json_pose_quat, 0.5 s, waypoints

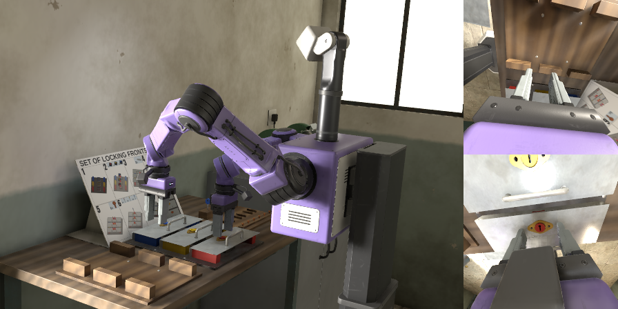R 386 -40 63, 0 0 -100, 3 -100 0, 64. L 450 240 158, 0 0 -100, 100 -5 0, 36. Base. Camera -502 1572 667, 47 -86 -19, -87 -48 6
{"right": {"position": [0.386, -0.040, 0.063], "rotation": [0.001, -1.000, -0.015, 0.001], "gripper": 0.064}, "left": {"position": [0.450, 0.240, 0.158], "rotation": [0.001, 0.723, 0.691, 0.000], "gripper": 0.036}, "base": [0.000, 0.000, 0.000]}

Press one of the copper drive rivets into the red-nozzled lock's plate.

{"right": {"position": [0.407, -0.142, 0.123], "rotation": [-0.001, -0.945, -0.328, 0.002]}}
